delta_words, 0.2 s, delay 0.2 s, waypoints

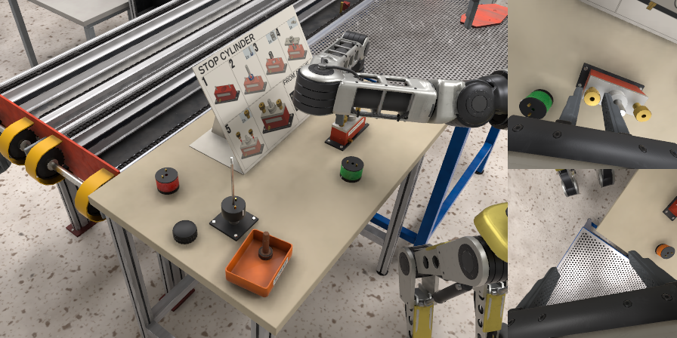R 610 607 1204, 0 100 0, -99 0 -17, 110. L 237 810 1069, 0 100 0, 51 0 86, 32. Base. Camera 1699, 0 68 73, 100 0 0

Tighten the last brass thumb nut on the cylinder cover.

R away 1 L down 1 away 1 ccw 52 B500500500
